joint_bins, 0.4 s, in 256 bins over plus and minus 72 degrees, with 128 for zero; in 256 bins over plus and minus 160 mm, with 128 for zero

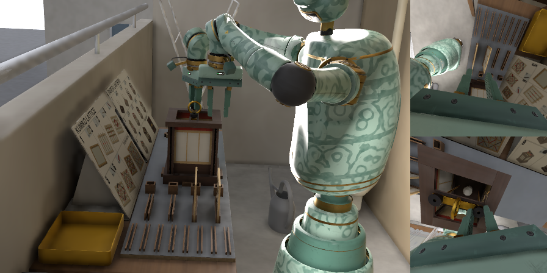R joints 111 24 -95 99 -114 106 8, 480 -76 1008, 0 0 -100, 53 -85 0, 24. L joints 112 62 -81 122 154 -130 22, 400 271 1080, 1 -1 -100, 100 4 1, 30. Torso joints 286. Base. Camera 397 1537 1415, 3 -95 -31, -100 -4 4

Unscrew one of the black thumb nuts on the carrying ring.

133 127 123 128 134 123 45 49 128 128 128 128 128 128 128 70 128 128 128 128
